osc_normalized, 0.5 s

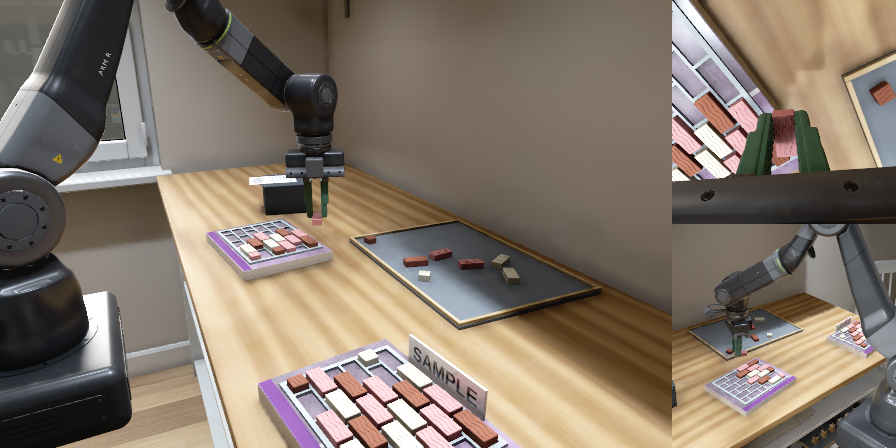R 554 165 76, 1 0 -100, 91 -42 0, 17. Base. Camera 191 -702 370, 40 86 -32, 90 -43 -2

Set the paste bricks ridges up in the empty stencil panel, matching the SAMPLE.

[-0.693, 0.140, -0.043, 0.002, 0.008, 0.553, 0.99, 0.000, 0.000, 0.000]
